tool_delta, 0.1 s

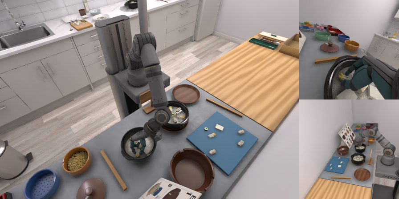R -87 671 307, -8 87 -49, -99 0 16, 7, tips 12 24 104, 14 51 106, 5 37 59. Base. Camera 727, -3 72 69, 100 5 0

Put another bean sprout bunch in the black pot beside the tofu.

R509499484500500500503t500498500i500502500m500500500 B500500500
